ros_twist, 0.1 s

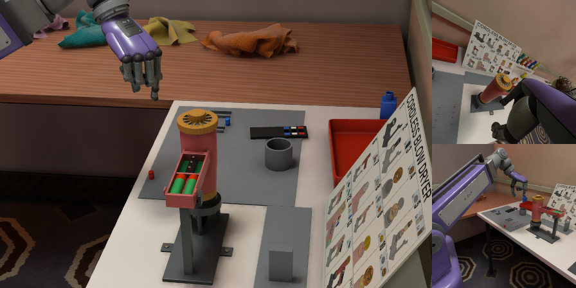R 552 190 254, 0 -1 -100, 88 -47 0, 20, tips 15 19 122, 15 72 123, 6 37 87, -8 31 78, -18 32 71. Base. Camera 1076 -865 795, -31 82 -49, 94 33 -4

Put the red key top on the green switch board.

twist: {linear: {x: -0.094, y: 0.163, z: -0.123}, angular: {x: -0.05, y: -0.02, z: -0.65}}
gripper: {position: 0.013}
thumb: {thumb_x: 0.000, thumb_y: 0.017, thumb_z: 0.000}
index: {index_x: 0.000, index_y: -0.030, index_z: -0.001}
middle: {middle_x: 0.000, middle_y: 0.000, middle_z: 0.000}
ring: {ring_x: 0.000, ring_y: 0.000, ring_z: 0.000}
little: {little_x: 0.000, little_y: 0.000, little_z: 0.000}
cmd_vel: {linear: {x: 0.000, y: 0.000}, angular: {z: 0.00}}
